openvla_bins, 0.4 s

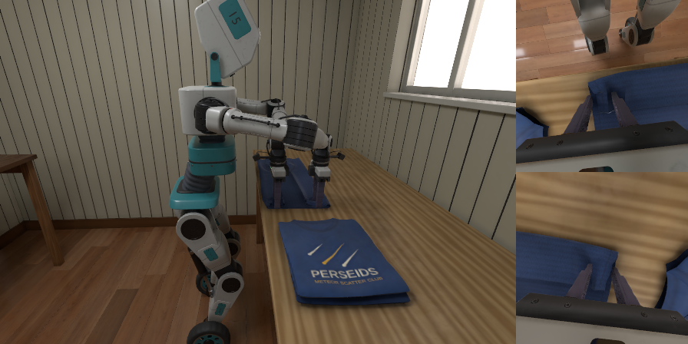R 248 124 1067, 0 93 37, 5 37 -93, 46. L 77 126 1063, 0 93 36, -6 -36 93, 46. Base. Camera 507, 0 -94 -35

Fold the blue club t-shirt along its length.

128 128 131 130 128 128 98 128 127 131 130 128 128 98 128 128 128
